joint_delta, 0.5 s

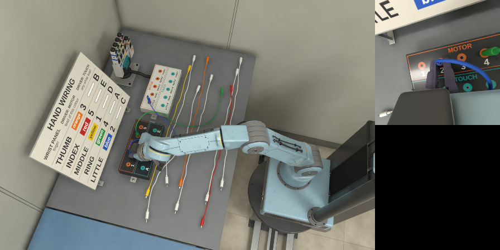R joints -17 40 3 62 -35 49 20, 768 186 60, 64 -3 -76, -5 -100 -1, 10. Torso joints 236. Base. Camera 468 594 1296, 9 -43 -90, -97 -23 1

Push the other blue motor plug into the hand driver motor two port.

R496497499498498507500515
